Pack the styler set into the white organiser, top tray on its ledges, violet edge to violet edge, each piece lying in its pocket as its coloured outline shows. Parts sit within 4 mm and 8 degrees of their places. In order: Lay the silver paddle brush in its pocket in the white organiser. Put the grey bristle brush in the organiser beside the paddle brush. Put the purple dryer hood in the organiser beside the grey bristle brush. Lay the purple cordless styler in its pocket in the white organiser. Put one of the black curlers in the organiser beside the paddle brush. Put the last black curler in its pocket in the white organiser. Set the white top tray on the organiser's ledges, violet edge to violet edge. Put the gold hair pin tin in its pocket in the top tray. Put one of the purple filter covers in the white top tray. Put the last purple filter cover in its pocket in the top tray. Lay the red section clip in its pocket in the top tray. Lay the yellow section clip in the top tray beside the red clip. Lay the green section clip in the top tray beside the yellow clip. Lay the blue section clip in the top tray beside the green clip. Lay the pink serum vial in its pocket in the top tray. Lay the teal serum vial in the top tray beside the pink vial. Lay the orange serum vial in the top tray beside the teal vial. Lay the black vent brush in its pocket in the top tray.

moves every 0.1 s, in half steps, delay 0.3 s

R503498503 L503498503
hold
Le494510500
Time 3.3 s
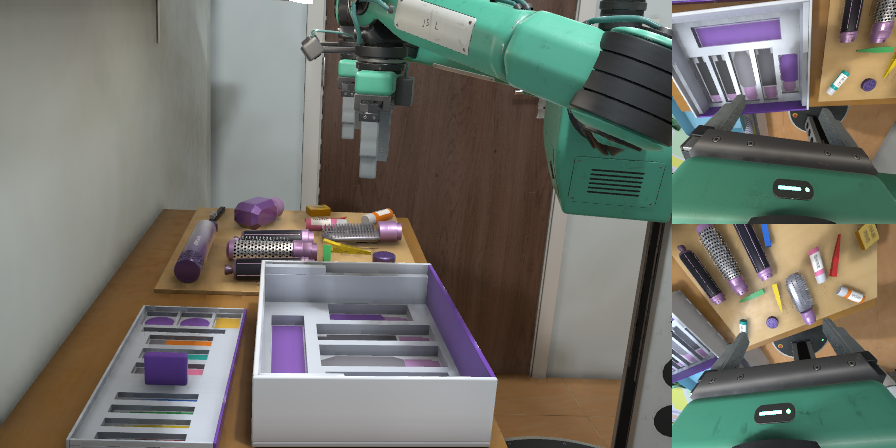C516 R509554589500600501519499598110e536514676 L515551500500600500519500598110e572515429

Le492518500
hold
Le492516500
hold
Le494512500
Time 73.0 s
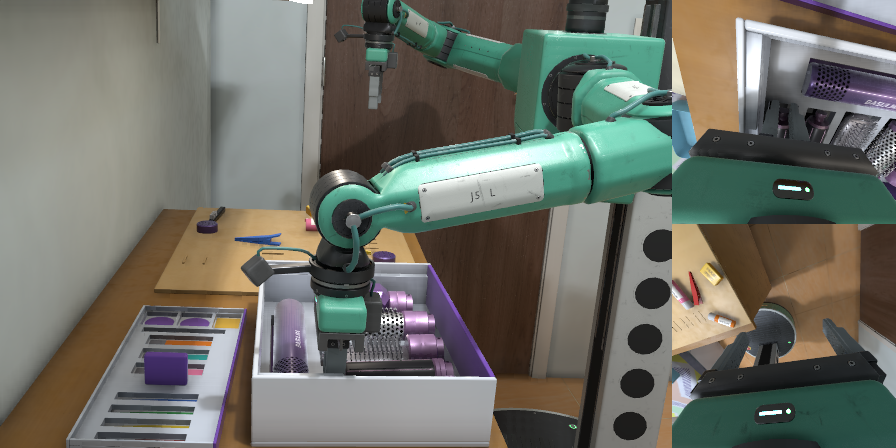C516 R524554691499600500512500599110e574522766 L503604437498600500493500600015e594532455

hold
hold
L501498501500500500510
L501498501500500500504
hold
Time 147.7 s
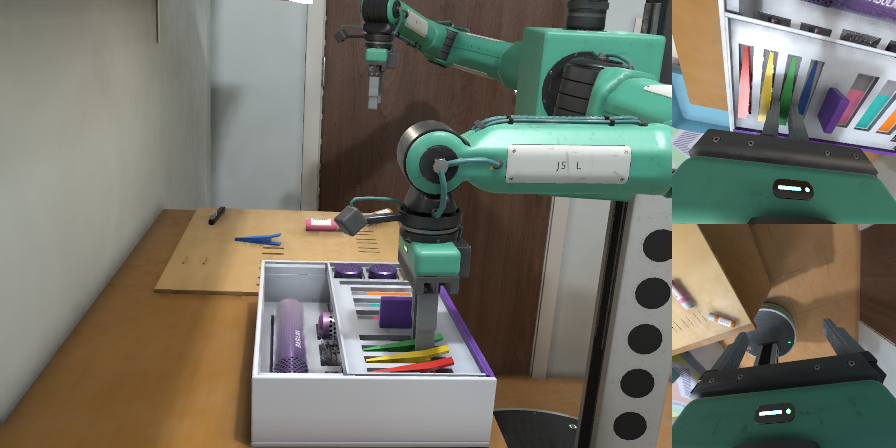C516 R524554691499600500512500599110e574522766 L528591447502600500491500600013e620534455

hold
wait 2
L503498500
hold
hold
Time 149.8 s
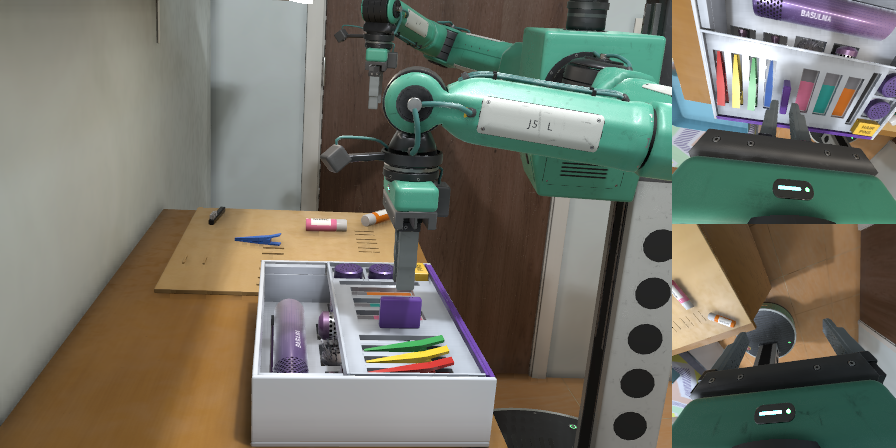C516 R524554691499600500512500599110e574522766 L522578464500600500495500600017e614534454

L456510624500506500500
L456510621501506501500
L457510620501506501500
L457510620501506501500
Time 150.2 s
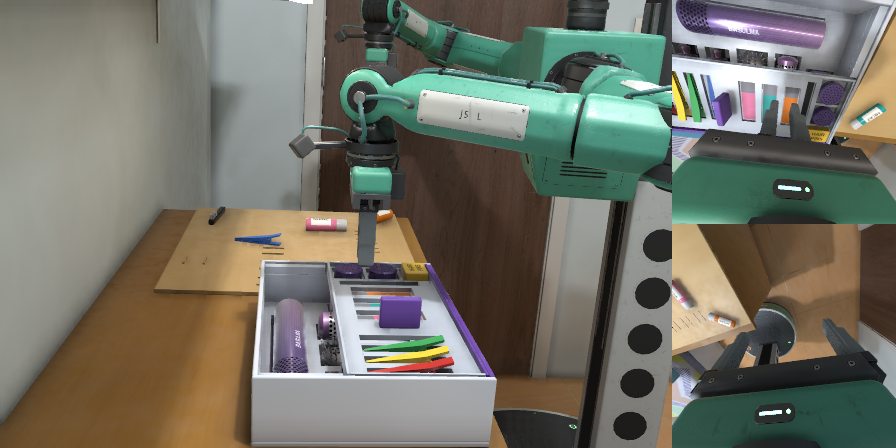C516 R524554691499600501512500599110e574522766 L512580490500600499499501600017e597531454

L456512621501506501500e386488540
L456512618501506501500e388486547
L454510620501506501500
L457510620500506500500
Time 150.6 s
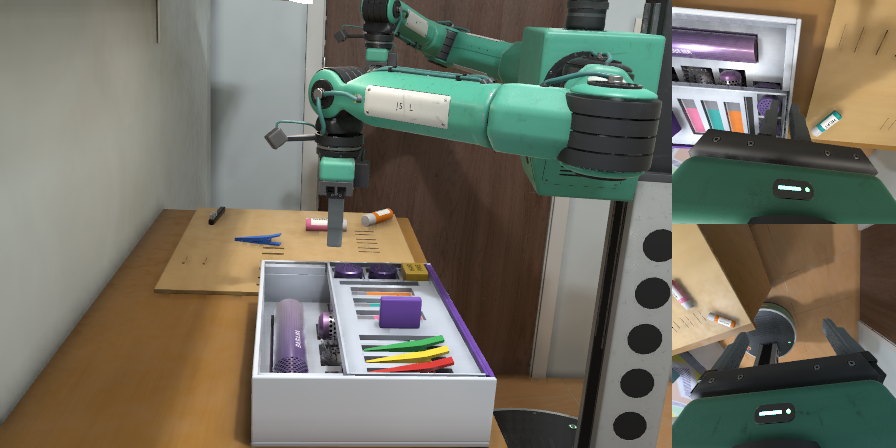C516 R524554691499600501512500599110e574522766 L502583517500600499504501600017e574529459

L457510620500506500500
L457510620501506501500e398496583
L456510618501506501500
L456510618501506501500
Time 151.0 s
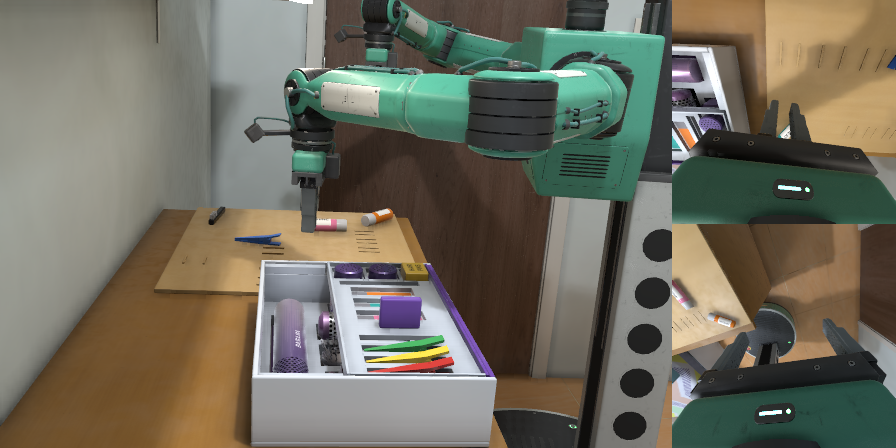C516 R524554692499600501512500599110e574522766 L491586543500600499508501600017e550527471

L457510617501506501500
L460510611501506501500
L466508593e445500586
L476506566501504501500e463498564
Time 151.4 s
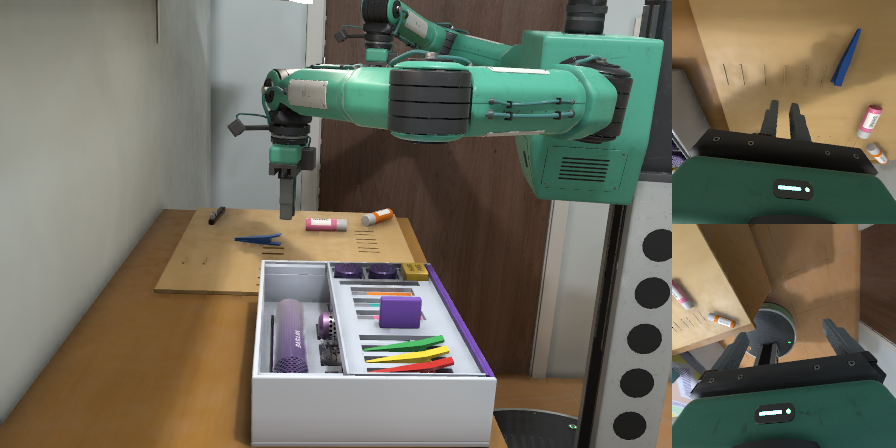C516 R524554692499600500512500599110e574523766 L481588569500600499513500599017e529527490

L487502537e478506540
L496502513e490506519
Le497500506
hold
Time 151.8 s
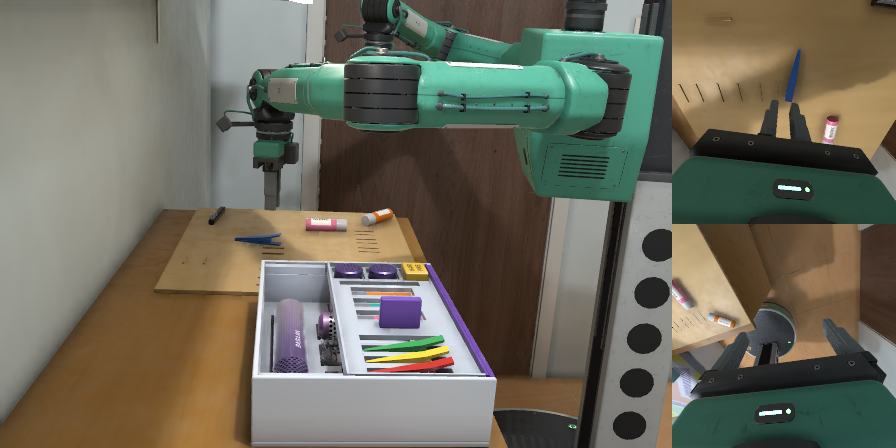C516 R524554692499600500512500599110e574522766 L473590590501600500516500599017e517527508

hold
hold
hold
L501498496
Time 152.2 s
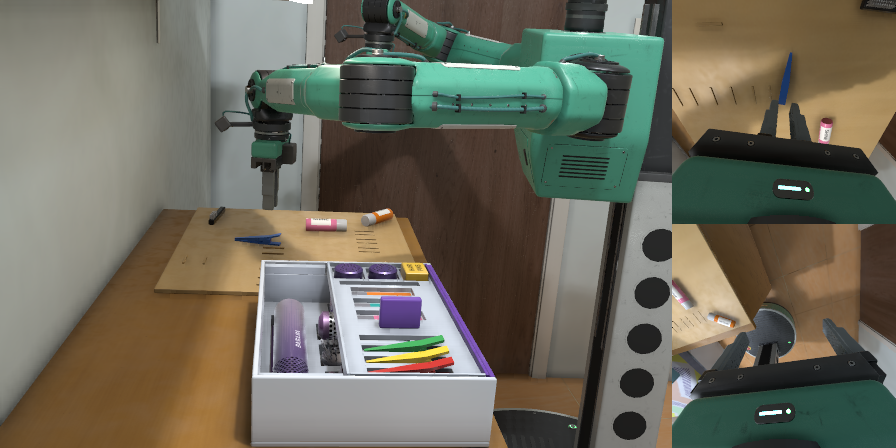C516 R524554692499600500512500599110e574522766 L473591592500600500516500599017e516528509

hold
hold
hold
L503520497499500501515
L503542497
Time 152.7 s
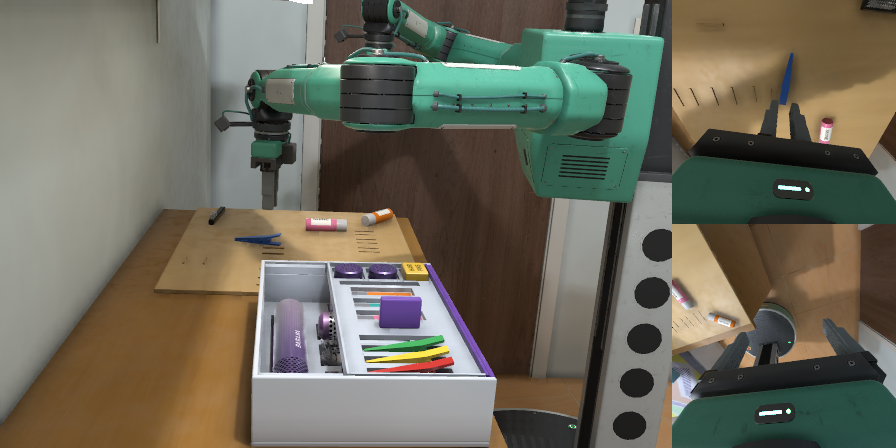C516 R524554692499600500512500599110e574522766 L473591592500600500516500599017e516527509

L503556497
L501558499
L503550500
L503534500
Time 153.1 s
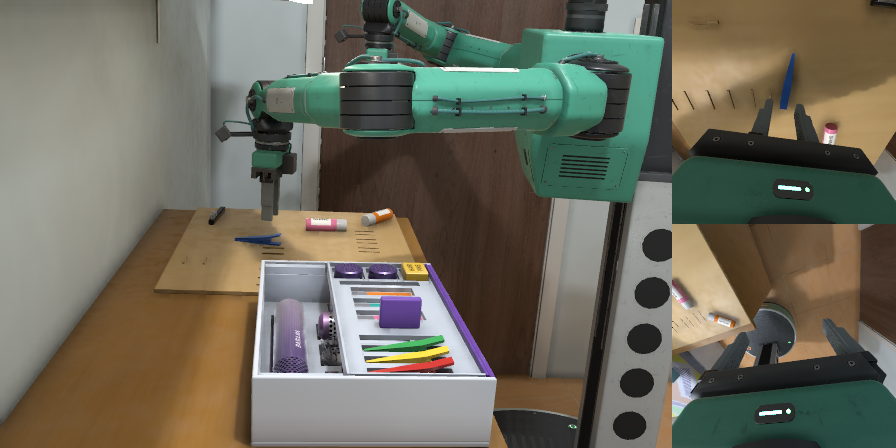C516 R524554692499600500512500599110e574522766 L473597591500600500516500599032e516530509

L503516500
hold
L501498499
hold
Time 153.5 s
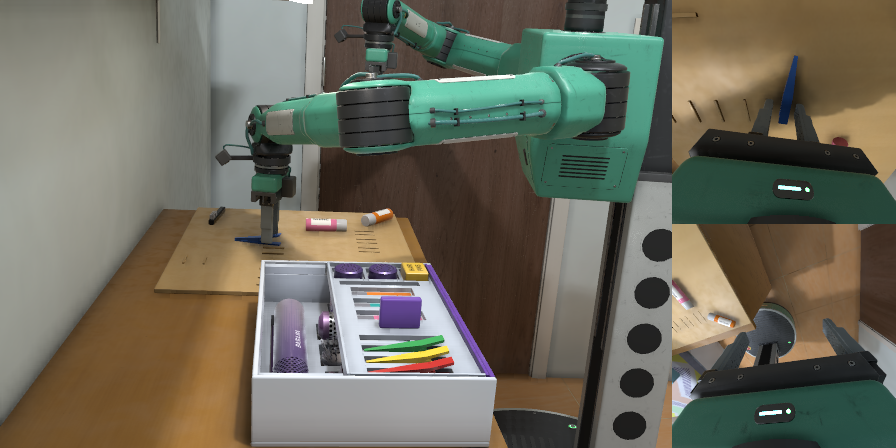C516 R524554692499600500512500599110e574522766 L473607591500600500516500599032e516535510

hold
hold
L501498499500500500479
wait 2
L503498500500500500497
L503486497
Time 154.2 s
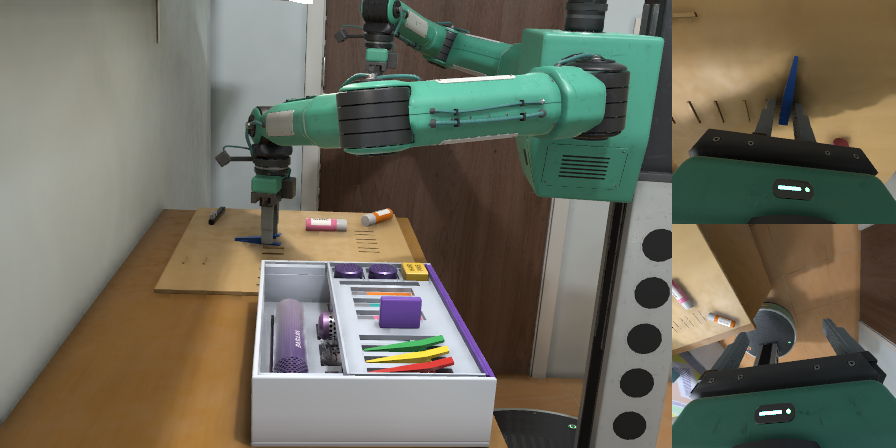C516 R524554692499600500512500599110e574522766 L473607591500600500516500599026e516536510

L503462494500500500497
L512448470500498500497e514470471
L530448429500496500497
L543456394500494500497
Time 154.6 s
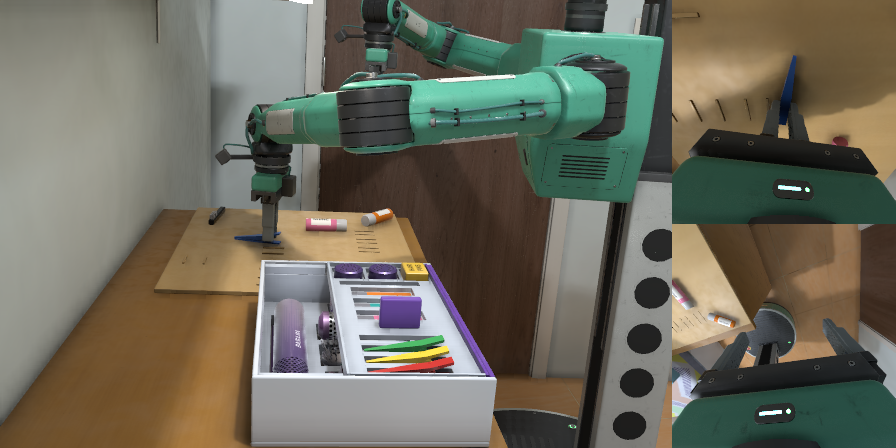C516 R524554692499600500512500599110e574522766 L473605591500600499516501599013e516535510

L549466380501494499497
L550472379501494499497e582490401
L550474379499494499497e587488409
L550474379499494499497e593494415
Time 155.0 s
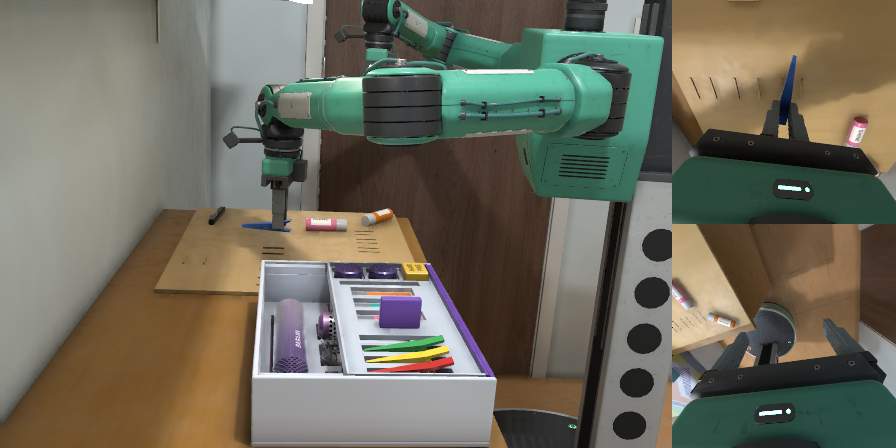C516 R524554692499600500512500599110e574522766 L479595574499600500513500599013e523530496

L551476377499494499497e603498422
L550474376500494500497e606496430
L550474376500494500497
L549472377499494499497
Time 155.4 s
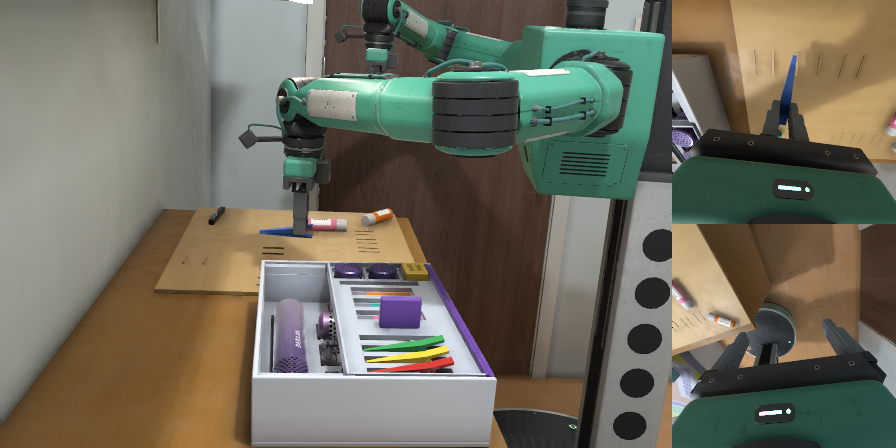C516 R524554692499600500512500599110e574521767 L490589548500600500509500600013e543528475

L550478379499494499497
L550476379499494499497
L551478377499494499497
L550478376500494500497
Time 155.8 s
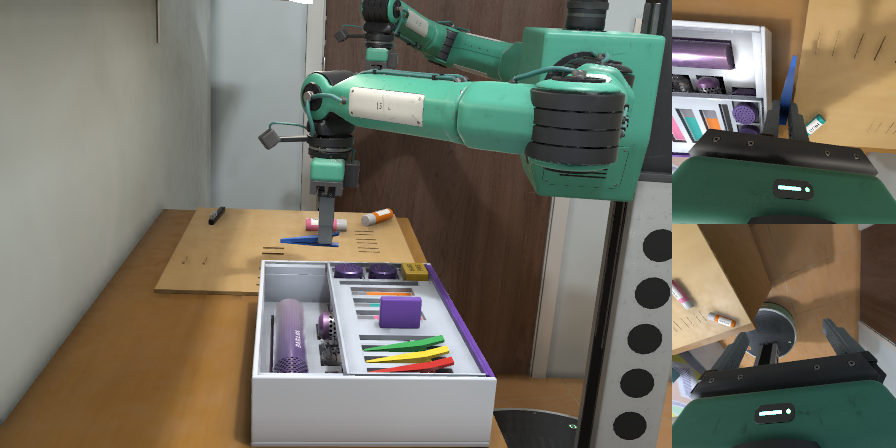C516 R524554691499600500512500599110e574522766 L501584520500600500504500600013e569528461

L549478377500494500497
L550478379499492499497e586516497
L550480379499492499497e575520500
L550480379497494500497
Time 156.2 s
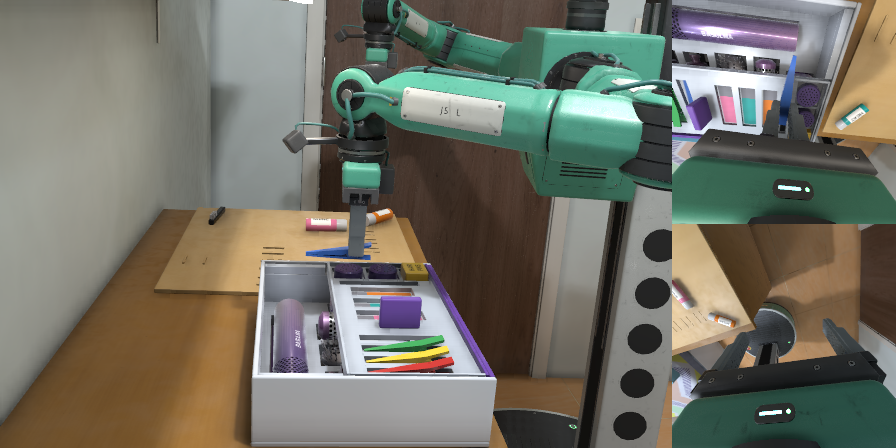C516 R524554691499600500512500599110e574522766 L511580493499600501500499600013e594531455

L550482379497494500497
L543500394499494499497
L534530422499496499497
L520550453497498500497
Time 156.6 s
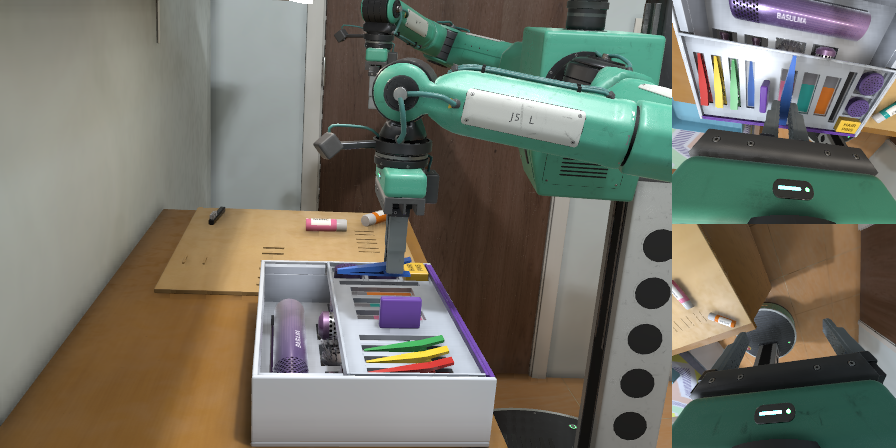C516 R524554691499600500512500599110e574522766 L522576466500600500495500600013e612534454

L508552483499500501497e507504501
L503536500500500500497e497506500
L503514503500500500497
L501500501499500501497
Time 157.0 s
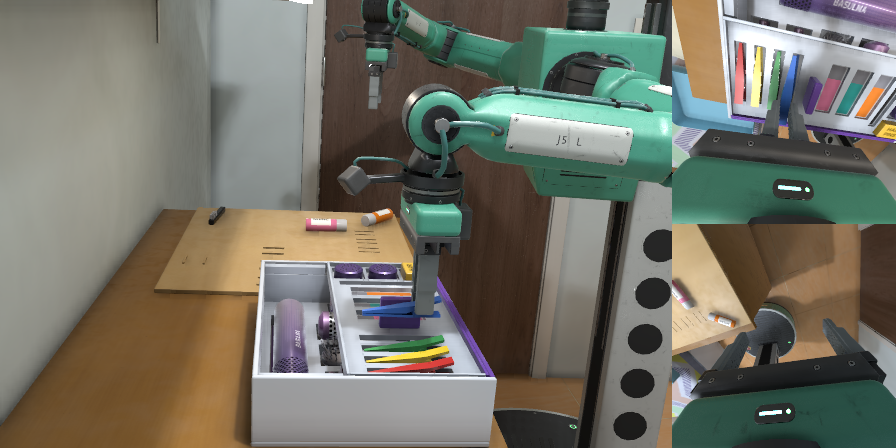C516 R524554691499600500512500599110e574522766 L528583451500600500492500600013e621534455

L501498501499500501497
L500498503500500500497
L501498501500500500497
L501496501500500500497
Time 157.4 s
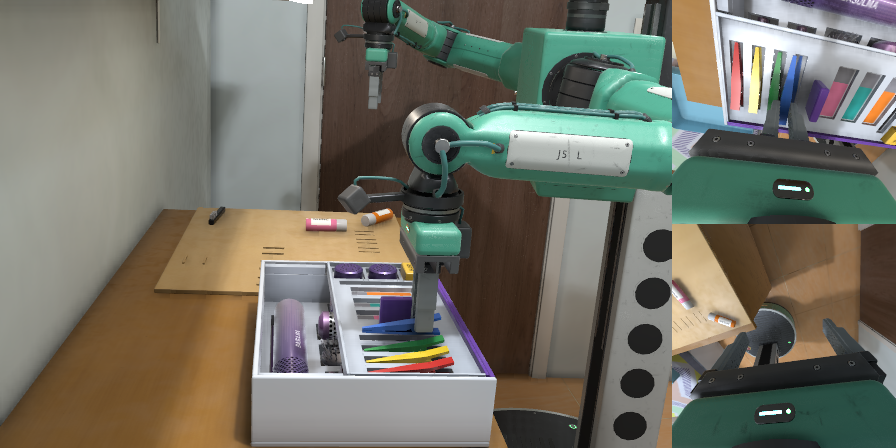C516 R524554691499600500512500599110e574522766 L528587451500600500492500600013e621535455

L503496503500500500497
L503496503500500500497
L501498501500500500497
L501498501499500501497
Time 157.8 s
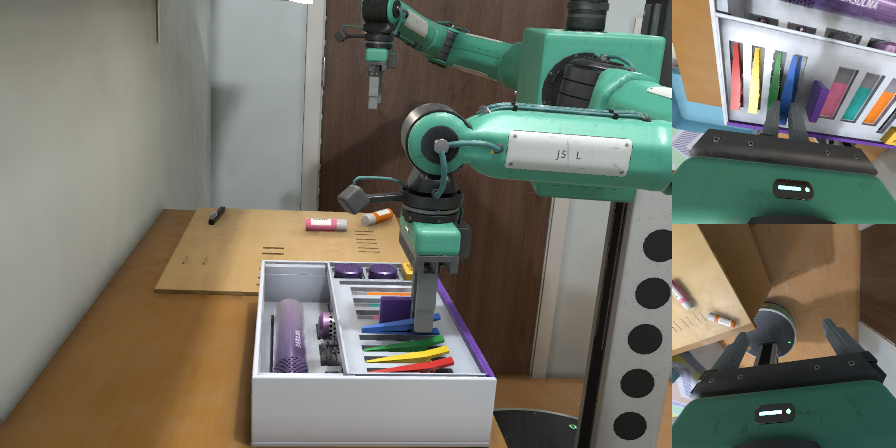C516 R524554691499600500512500599110e574522766 L528587451500600500492500600013e621535455

L501498501499500501497
L503496500500500500497
L501496501500500500497
L503498503500500500497
L503498503500500500497
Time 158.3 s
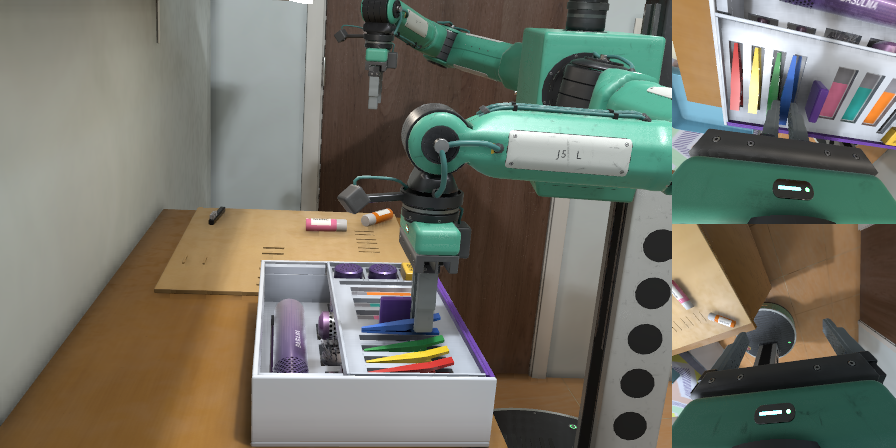C516 R524554691499600500512500599110e574522766 L528587451500600500492500600013e621535455

L501498501500500500497
L501498501500500500497
L501498501500500500497
L501496501500500500497
L503496506500500494497
L505498515500498486497
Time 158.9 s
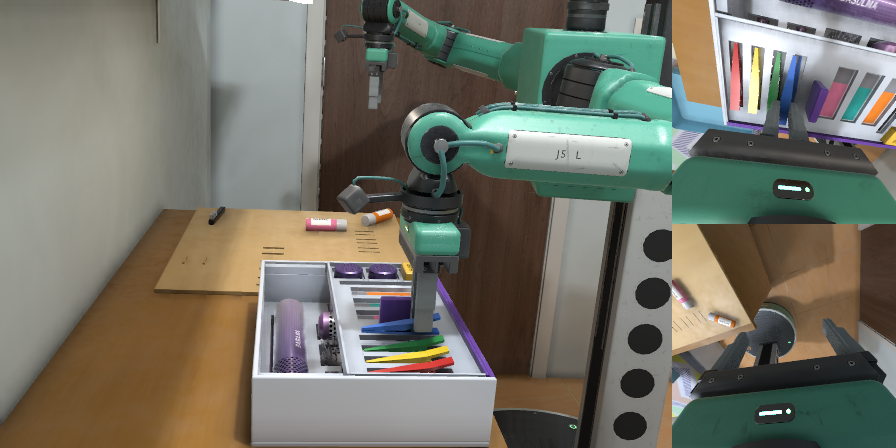C516 R524554691499600500512500599110e574522766 L528587451500600500492500600013e621535455

L503504517501498484497
L502510510501500490497
L501512501500500497497
L500508500499500501497
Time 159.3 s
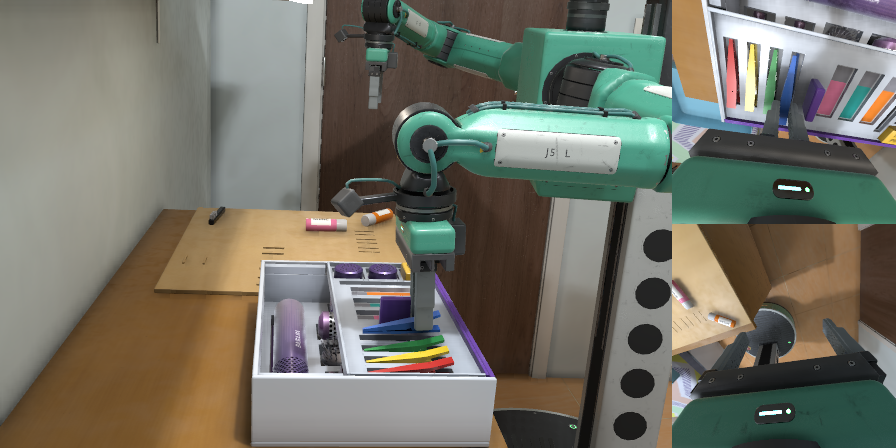C516 R524554691499600501512500599110e574522766 L528587453507600500492500600013e619534455

L500506503499500507497
L503510503499500516506
L504510501500500517500
hold
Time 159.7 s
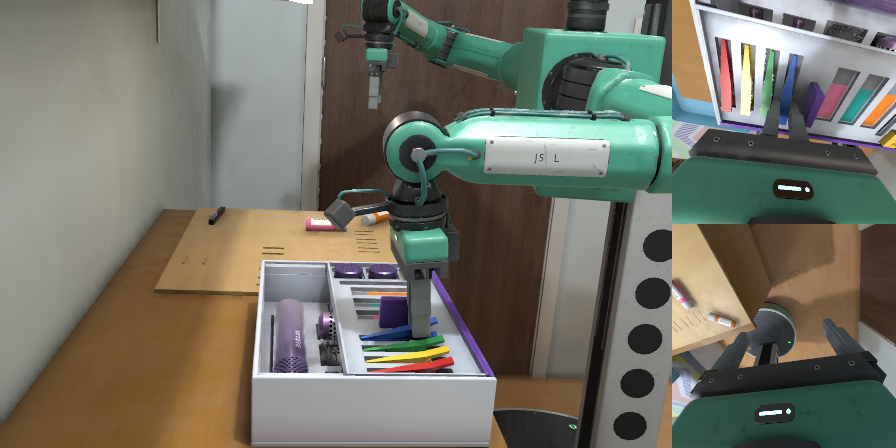C516 R524554691499600501512500599110e574522766 L528590454508600500492500600013e616534455

hold
hold
hold
hold
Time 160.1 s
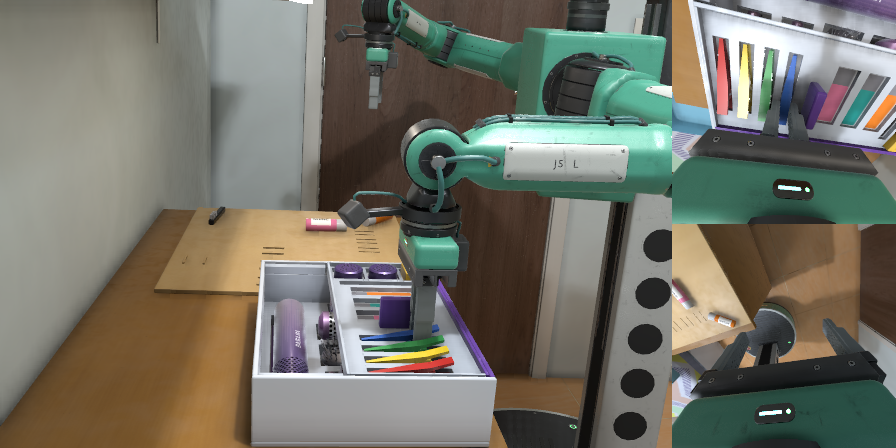C516 R524554691499600500512500599110e574522766 L528592454500600500492500600013e621534455

hold
L503496503
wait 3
L503498500499500501510
L503498500499500501504
L503492503500500500500
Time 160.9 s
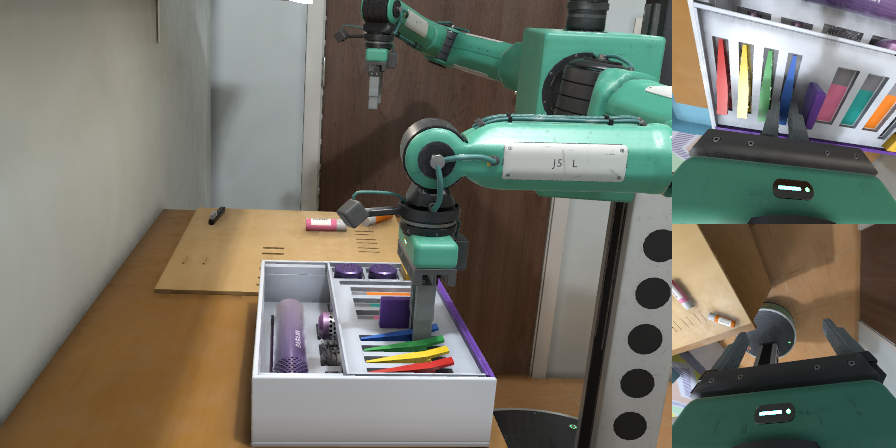C516 R524554691499600500512500599110e574522766 L528591454500600500492500600013e621534455

L503484503
L501468501
L501452501e497506500
L500430508e487508499
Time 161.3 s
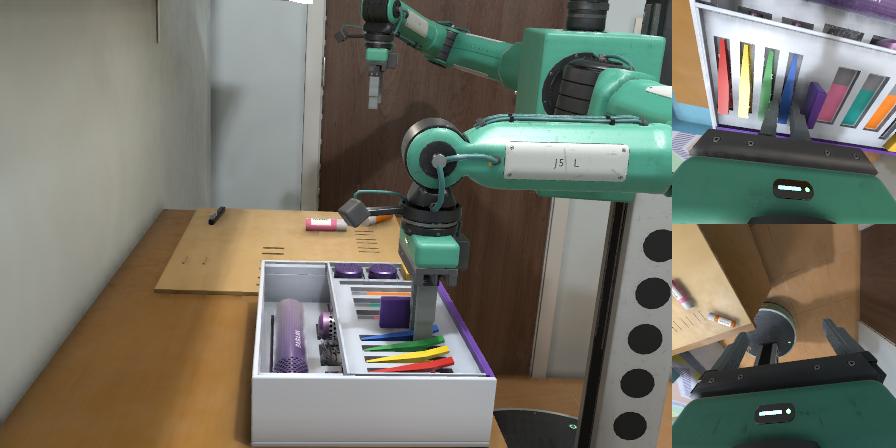C516 R524554691499600500512500599110e574522766 L528591454500600500492500600017e622534455

L498406520e483504497
L491418550
L483462595
L478500623
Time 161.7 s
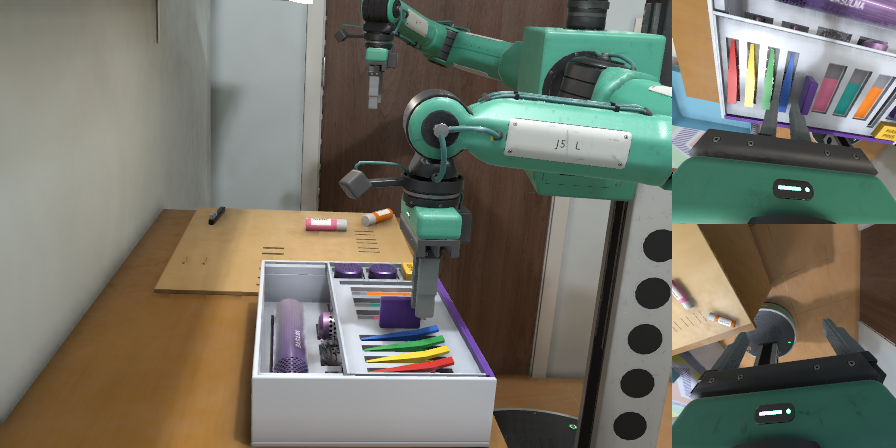C516 R524554691499600501512500599110e574522766 L528581454500600500492500600017e621535455

L478514632
L478516632
L480516631
L478516632
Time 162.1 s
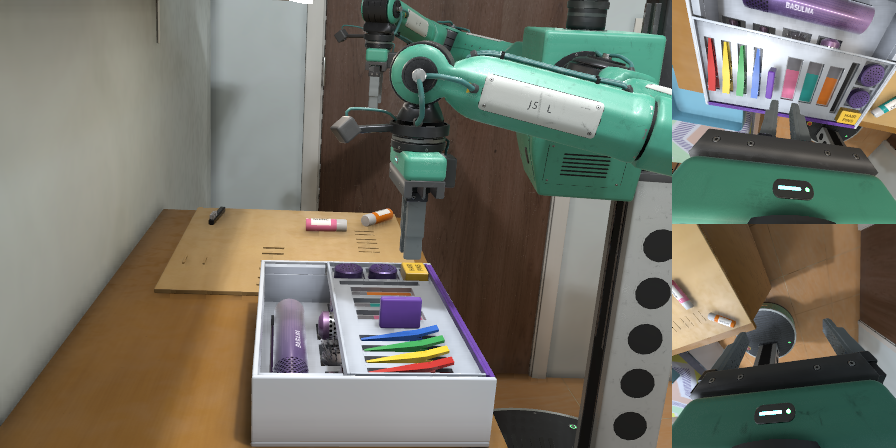C516 R524554691499600501512500599110e574522766 L525571472500600499492501600017e615534455

L478518632
L478516632
L478516632
Re500500500 L478516632e382486531
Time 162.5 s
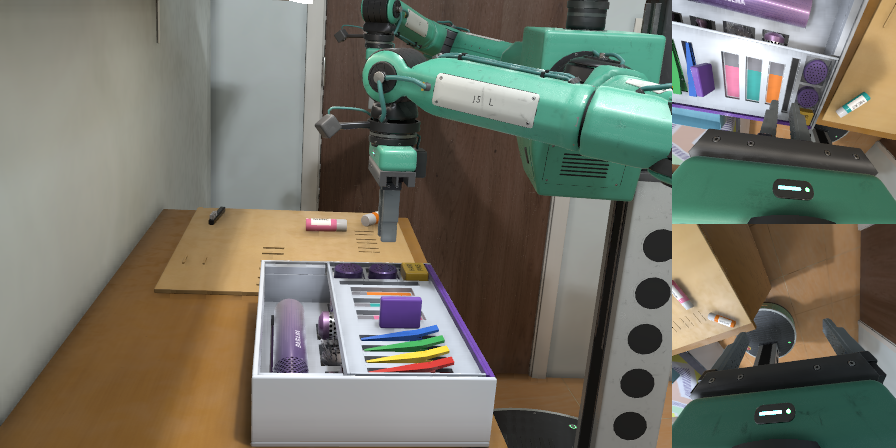C516 R524554691499600501512500599110e574522766 L520575500500600499492501600017e600531454

L478516632
L478514629501502501500
L480516631
L478516632e376490575
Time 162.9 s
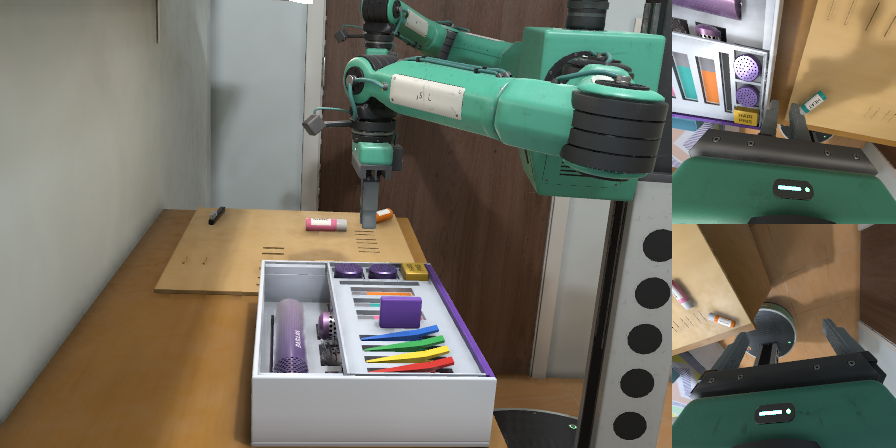C516 R524554691499600501512500599110e574522766 L515579529501600499492501600017e575528459

L478516632e379494589
L478514629e389494595
L478516629
L477516628
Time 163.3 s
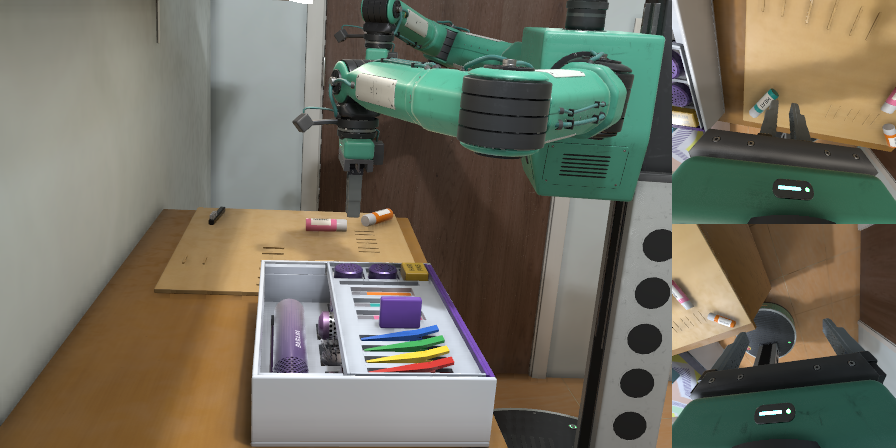C516 R524554691499600501512500599110e574522766 L510583557500600499492501600017e547526473

L477516628
L480516625e430508613
L480514619e443506611
L482512602e457506600
